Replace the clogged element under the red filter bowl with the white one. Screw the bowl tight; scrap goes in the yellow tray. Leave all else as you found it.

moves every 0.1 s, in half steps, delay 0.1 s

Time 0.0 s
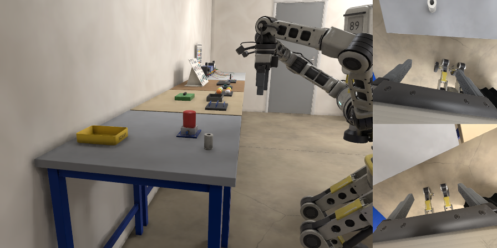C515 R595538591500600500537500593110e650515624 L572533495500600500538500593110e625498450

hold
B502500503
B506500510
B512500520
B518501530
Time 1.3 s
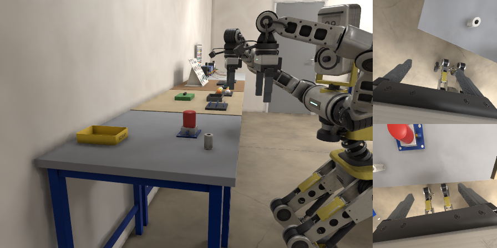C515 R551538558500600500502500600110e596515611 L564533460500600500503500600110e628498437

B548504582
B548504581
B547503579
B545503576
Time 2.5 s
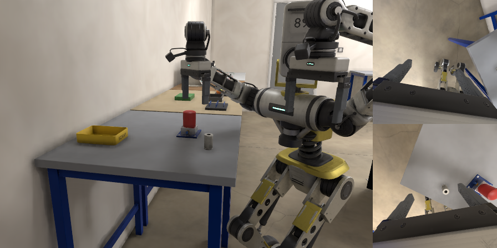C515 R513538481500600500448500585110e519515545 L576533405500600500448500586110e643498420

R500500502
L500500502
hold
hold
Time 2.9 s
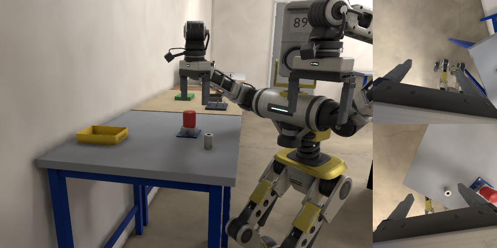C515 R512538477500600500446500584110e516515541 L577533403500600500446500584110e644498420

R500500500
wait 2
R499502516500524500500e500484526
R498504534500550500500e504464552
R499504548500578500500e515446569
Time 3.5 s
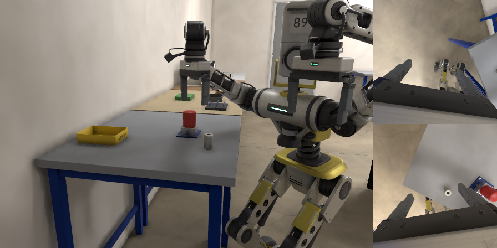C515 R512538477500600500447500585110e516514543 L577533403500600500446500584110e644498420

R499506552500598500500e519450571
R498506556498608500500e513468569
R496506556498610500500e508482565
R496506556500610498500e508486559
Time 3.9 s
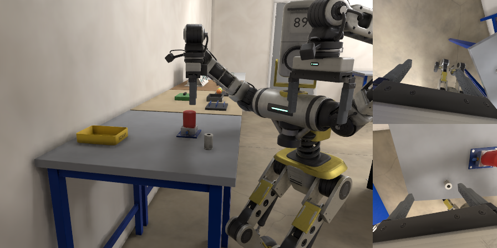C515 R511540489499600500516500599110e519505558 L577533403500600500446500584110e644498420

R498506556500610498500e512486557
R498506556500610500500e514486557
R498504556500610500500e516486557
R496506556500610500500
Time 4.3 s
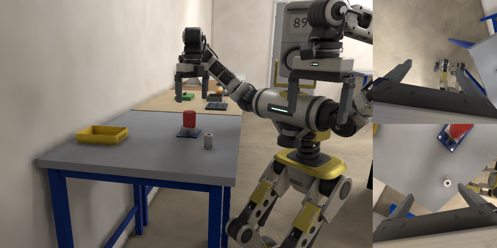C515 R511541499500600500577500564110e522502571 L577533403500600500446500584110e644498420

R496506556500610498500
R496506556500610498500
R498506556500608500500e513506551
R498506556502608500500e507516551
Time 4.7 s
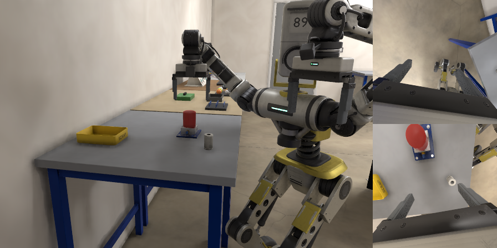C515 R510542511500600500599500488110e525501583 L577533403500600500446500584110e644498419

R496508556502610500500e501524550
R496508556500610500500e501528550
R498508556500610500500e501530550
R498510556500610498500e499536548
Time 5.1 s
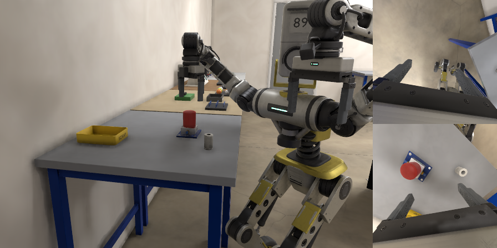C515 R510544525500600500552500415110e526505594 L577533403500600500446500584110e644498420

R496514554500610498500e501536546
R496518554500610498500e499540544
R499522552502610500475e501542542
R499528548502610500500e499546538
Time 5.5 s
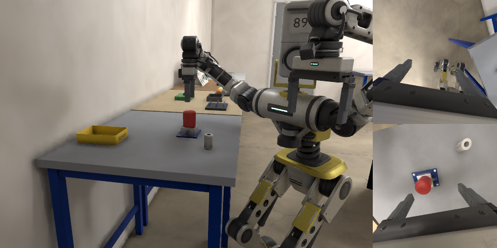C515 R509547537500600499474499404110e526513604 L577533403500600500446500584110e644498420

R497532542500606500500e500548534
R498534532500586498500e498544528
R499534520500560498500
R499522510502532500500
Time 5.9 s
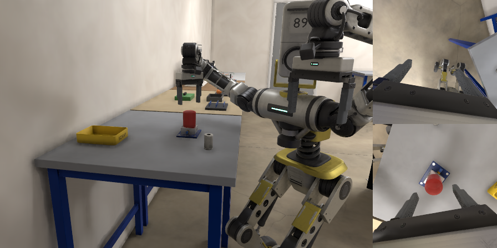C515 R509554546500600499415500447085e526523612 L577533403500600500446500584110e644498420

hold
hold
hold
R500512500500504500500
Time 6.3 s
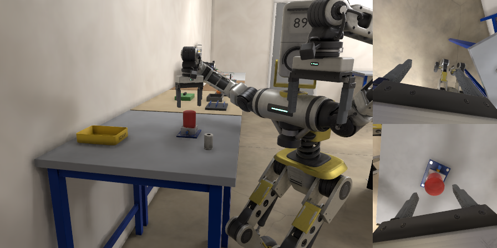C515 R509556547500600500409500459085e526525613 L577533403500600500446500584110e644498420

R500526500500510500500
R500542500500518500500
R502550498500526500500
R502556498500528500500
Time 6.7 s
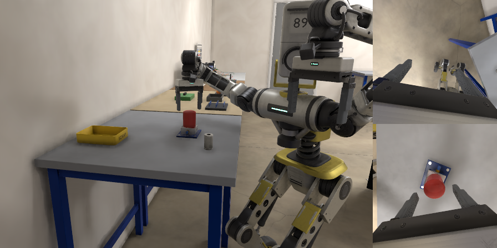C515 R509561547500600500406500466085e526527614 L577533403500600500446500584110e644498420

R500554500498528500500
R500544500498522498500
R500532500500514500500
R500516500500504500500
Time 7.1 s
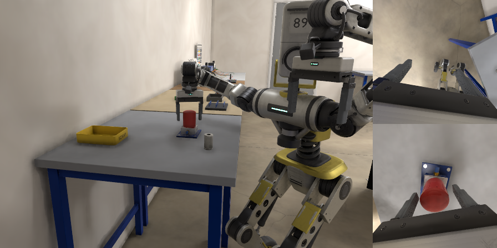C515 R509572547500600500401500485085e526532616 L577533403500600500446500584110e644498420

R500506500500498500460
R500500500500496500460
R500500500500494500460
R500500500500494500488
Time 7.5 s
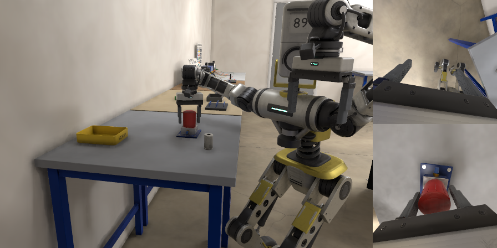C515 R509575547500600500401500486056e526533616 L577533403500600500446500584110e644498420

R500500500500486500500
R500500500500450500500e500496498
R500500500500410500500
R500500500500390500500
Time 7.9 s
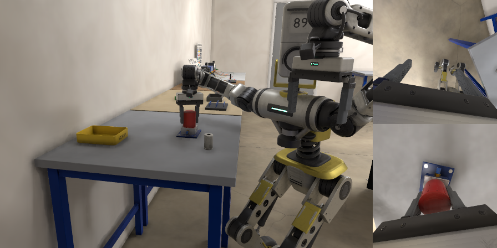C515 R509575547500600500405500470055e526533616 L577533403500600500446500584110e644498420

R500500500500388500500
R500500500500390500500e500500500
R500500500500390500500
R500500500500390502500
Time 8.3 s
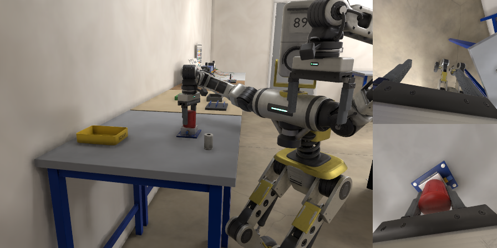C515 R509575547500600500455500411055e525534615 L577533403500600500446500584110e644498420

R500500500500390502500
R500500500500390502500e500502500
R500500502500390502500
R500500502500388502500
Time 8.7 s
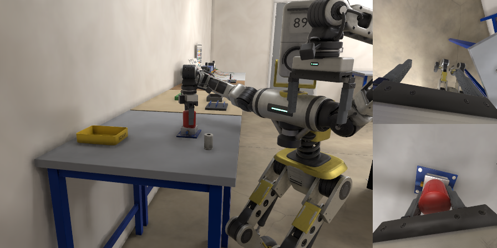C515 R509575546500600500534500406055e525534615 L577533403500600500446500584110e644498420

R500500502500388502500
R500500502500390500500e500502502
R500500502500390500500
R500500502498390500500
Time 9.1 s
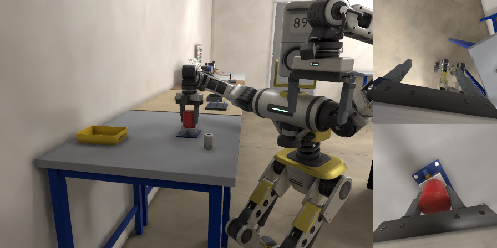C515 R509574546500600500592500460055e524535615 L577533403500600500446500584110e644498420

R500500502498390500500
R500500502498390500500e502502502
R498500502498390500500
R498500502498390500500
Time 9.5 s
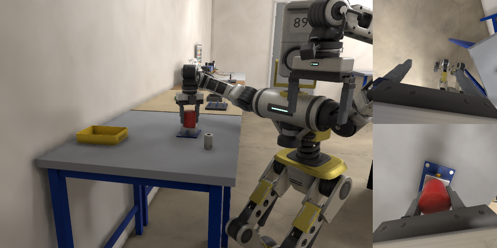C515 R509574546500600501592500539055e524536615 L577533403500600500446500584110e644498420

R498500502498390500500
R498500502498390500500e502502502
R498500502498390500500
R498498502500388500500
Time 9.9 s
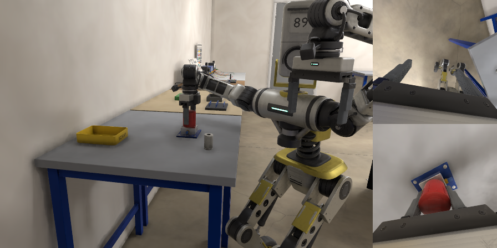C515 R509574546500600500535500594055e524536615 L577533403500600500446500584110e644498420

R498496502500390500500
R498494500500390500500
R498494500500390500500e500496498
R498492500500390500500
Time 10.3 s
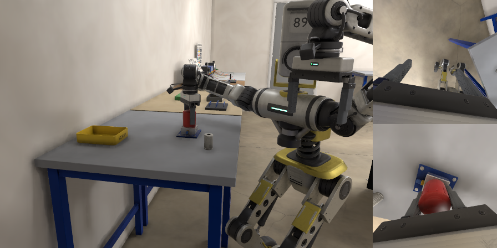C515 R509574547500600500456500590055e523538615 L577533403500600500446500584110e644498420

R498490500500396500500
R498490500500434500500
R498490500500476500500
hold
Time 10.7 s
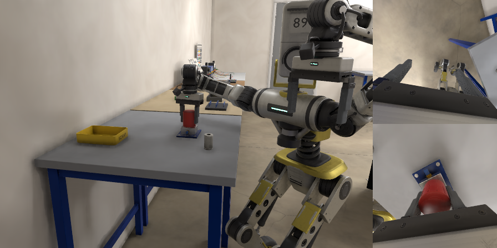C515 R509574547500600500409500541055e523538615 L577533403500600500446500584110e644498420

hold
R498492500500510500530
R498496500500526500500
R498498500500562500500
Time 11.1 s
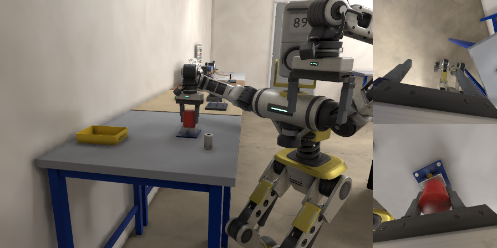C515 R509574547500600500409500542057e523538615 L577533403500600500446500584110e644498420

R500504500500594498500e502494500
R500504500500610498500
R502502500500612500500
R500500500500614500500
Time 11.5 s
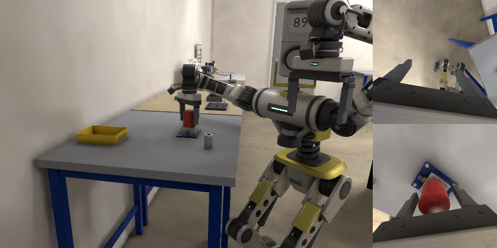C515 R509574547500600500440500580085e524537615 L577533403500600500446500584110e644498420

R500500500500614500500e502494500
R500500500500612500500
R500500500500612500500
R500500500500614500500
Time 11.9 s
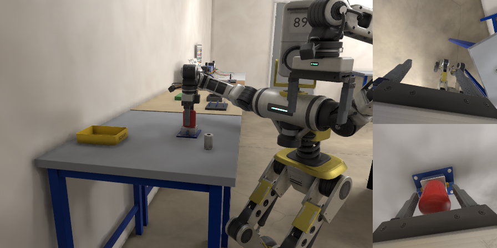C515 R509574547500600500529500596085e524536615 L577533403500600500446500584110e644498420

R500500500500614500500e504494502
R500500500500612500500
R500498500498612500500
R500500500498614500500
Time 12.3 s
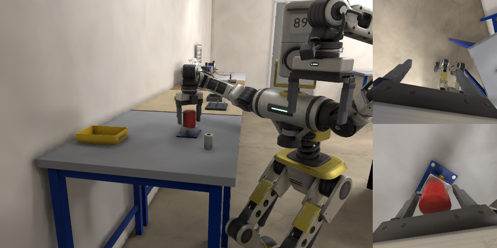C515 R509574547500600500586500552085e524536615 L577533403500600500446500584110e644498420

R500500500500614500500e502494500
R500500498500612500500
R500500498500612500500
R500500500500614500500
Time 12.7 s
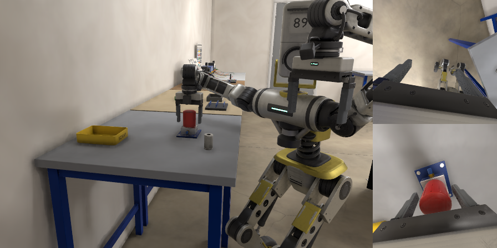C515 R509574547500600500592500462085e525535615 L577533403500600500446500584110e644498420

R500500502500614500500e504492502
R500500500500612500500
R502500500500612500500
R500500500500614498500
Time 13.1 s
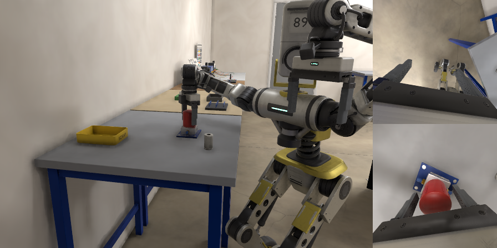C515 R509574547500600500534500406085e525534615 L577533403500600500446500584110e644498420

R500500500500604500460e504494502
R500500500500562500460
R500500500500516500470
R500500500500490500500
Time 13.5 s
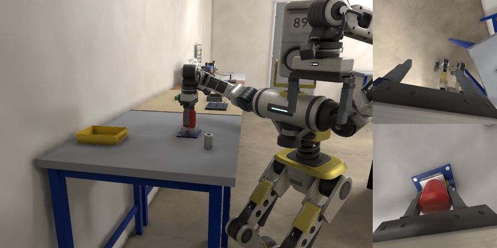C515 R509574547500600500467500406055e525533615 L577533403500600500446500584110e644498420

R500500500500476500500
R500500500500442500500
R500500500500406500500
R500500500500390500500
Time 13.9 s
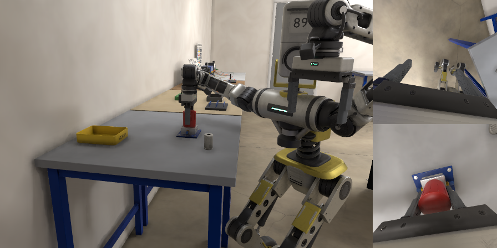C515 R509574547500600500487500401055e525534615 L577533403500600500446500584110e644498420

R500500502500388500500e500502500
R500500502500388500500
R500500502500386500500
R500500502500386500500
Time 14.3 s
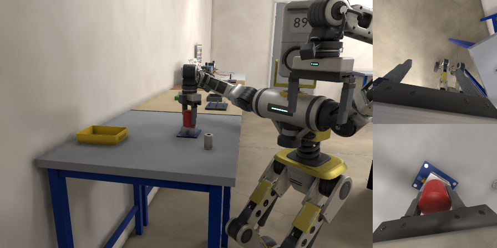C515 R509574546500600500555500417055e525535615 L577533403500600500446500584110e644498420

R500500502500386500500e500500500
R500500502500386500500
R500500502500388500500
R500500502500388500500
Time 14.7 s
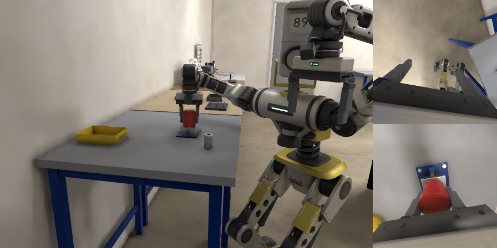C515 R509574546500600500600500496055e524535615 L577533403500600500446500584110e644498420

R498500502500386500500e500498498
R498500502500386502500
R498500502500388502500
R498500502500388500500
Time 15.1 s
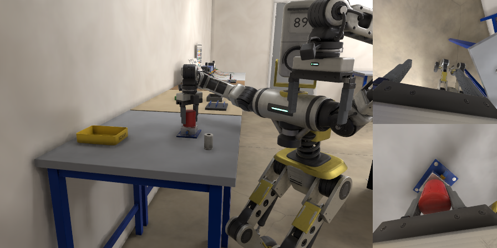C515 R509574546500600500570500571055e524536615 L577533403500600500446500584110e644498420

R498500502500386502500
R498498502500386502500e502500502
R498496502500386500500
R498494500500386500500
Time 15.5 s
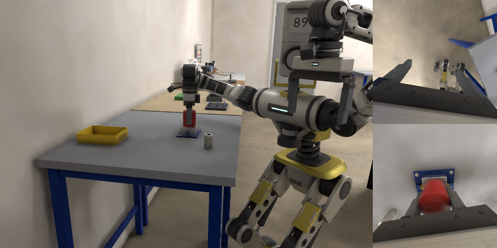C515 R509574547500600500495500600055e524537615 L577533403500600500446500584110e644498420

R498492500498388500500
R498492500498388500500
R498490500498394500500e502494500
R498490500498432500500e502494500
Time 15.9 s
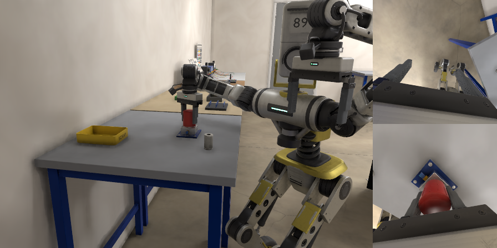C515 R509574547500600501423500563055e523538615 L577533403500600500446500584110e644498420

hold
hold
hold
R498492500498504500530
R498496500498514500500
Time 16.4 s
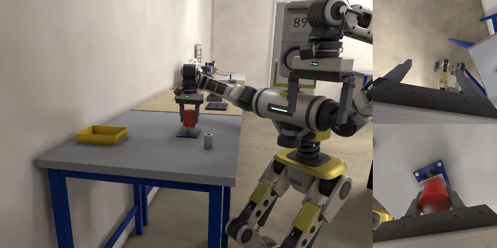C515 R509574547500600501407500537055e523537615 L577533403500600500446500584110e644498420

R498498500498550500500
R498500500498586500500
R498500500498604500500
R500500500500608500500e504492502
